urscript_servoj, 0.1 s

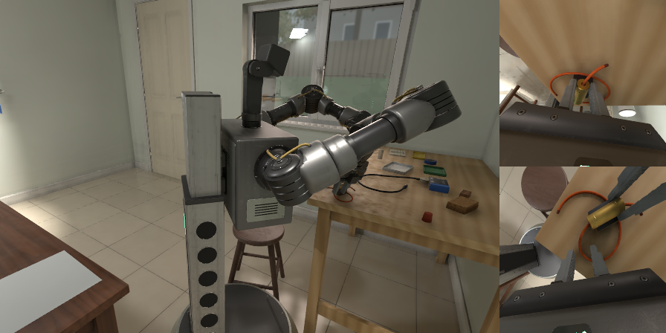R joints 120 12 -115 118 -40 13 -71, 428 9 43, -1 36 -93, 100 1 -1, 28. L joints 116 6 -124 83 -60 52 5, 505 78 39, -37 -12 -92, 30 -95 0, 25. Torso joints 522. Base. Camera -201 -798 459, 28 90 -32, 96 -29 3
servoj([2.0955, 0.2086, -2.0015, 2.0544, -0.6896, 0.2203, -1.2343]) # right
rq_move(189) # right
servoj([2.0265, 0.1104, -2.1671, 1.4507, -1.0422, 0.9114, 0.0888]) # left
rq_move(198) # left
set_torso([0.522])
set_base([0.000, 0.000, 0.0000])

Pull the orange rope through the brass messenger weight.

servoj([2.0746, 0.2351, -2.0368, 1.9961, -0.6495, 0.3327, -1.5444]) # right
servoj([2.0273, 0.1113, -2.1662, 1.4525, -1.0428, 0.9123, 0.0896]) # left
rq_move(254) # left
